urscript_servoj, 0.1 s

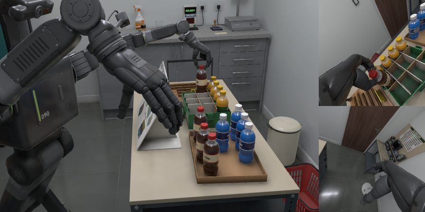R joints 114 40 -73 75 -102 95 -146, 552 -248 459, 0 0 -100, 100 0 0, 96, tips 15 -12 123, 21 106 124, 4 106 125, -13 107 122, -28 104 102. L joints 115 86 -104 49 102 -67 -30, 385 749 234, 1 -1 -100, -99 -16 -1, 21, tips 15 -29 124, 24 -65 125, 6 -64 125, -10 -43 56, -22 -41 51. Torso joints 365. Base. Camera 782 -719 731, -36 83 -43, 92 38 -4
servoj([1.9830, 0.6903, -1.2685, 1.3154, -1.7841, 1.6635, -2.5517]) # right
rq_move(0) # right
set_thumb([0.015, -0.012, 0.123]) # right
set_index([0.021, 0.106, 0.124]) # right
set_middle([0.004, 0.106, 0.125]) # right
set_ring([-0.013, 0.107, 0.122]) # right
set_little([-0.028, 0.104, 0.102]) # right
servoj([2.0152, 1.4974, -1.8087, 0.8572, 1.7813, -1.1690, -0.5248]) # left
rq_move(200) # left
set_thumb([0.015, -0.029, 0.124]) # left
set_index([0.024, -0.065, 0.125]) # left
set_middle([0.006, -0.064, 0.125]) # left
set_ring([-0.010, -0.043, 0.056]) # left
set_little([-0.022, -0.041, 0.051]) # left
set_torso([0.365])
set_base([0.000, 0.000, 0.0000])

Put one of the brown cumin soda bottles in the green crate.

servoj([1.9827, 0.6912, -1.2684, 1.3159, -1.7839, 1.6634, -2.5520]) # right
servoj([1.9280, 1.5247, -1.8345, 0.8915, 1.8529, -1.0737, -0.5409]) # left
rq_move(240) # left
set_thumb([0.016, -0.040, 0.120]) # left
set_index([0.023, -0.059, 0.123]) # left
set_middle([0.006, -0.059, 0.123]) # left
set_ring([-0.010, -0.044, 0.055]) # left
set_little([-0.021, -0.041, 0.051]) # left
